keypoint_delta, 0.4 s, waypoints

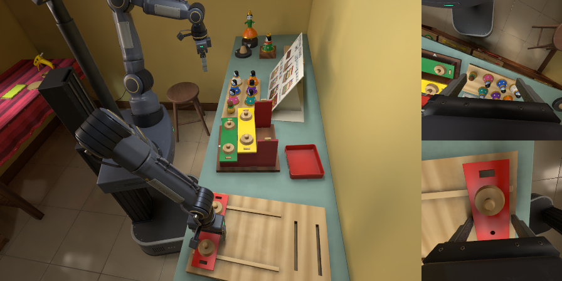R -102 830 342, 0 100 0, -97 0 23, 86. L -104 589 1077, 0 100 0, -11 0 99, 110. Base. Camera 1670, -9 72 69, 99 12 0

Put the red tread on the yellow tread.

R500500500477500505523500494 L500500500 B500500500
